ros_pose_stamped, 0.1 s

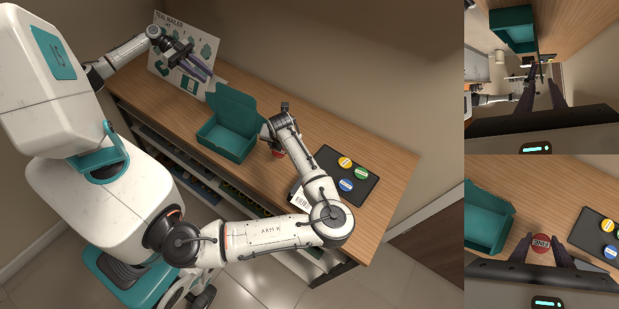R 546 -221 908, 37 8 -93, 24 -97 1, 51. L 581 145 1051, 3 -94 -35, 100 4 -4, 34. Base. Camera -5 -419 1701, 44 34 -83, 59 -81 -2
right_pose: {position: {x: 0.5458, y: -0.2207, z: 0.9081}, orientation: {x: -0.974, y: -0.117, z: -0.192, w: 0.020}}
right_gripper: {position: 0.0515}
left_pose: {position: {x: 0.5808, y: 0.1446, z: 1.0507}, orientation: {x: 0.560, y: 0.601, z: -0.405, w: 0.400}}
left_gripper: {position: 0.0340}
base: {forward: 0.0000, left: 0.0000, turn_left: 0.000}

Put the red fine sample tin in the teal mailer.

right_pose: {position: {x: 0.5281, y: -0.1712, z: 0.9091}, orientation: {x: -0.977, y: -0.096, z: -0.191, w: 0.018}}
right_gripper: {position: 0.0396}
left_pose: {position: {x: 0.5808, y: 0.1447, z: 1.0506}, orientation: {x: 0.560, y: 0.602, z: -0.404, w: 0.400}}
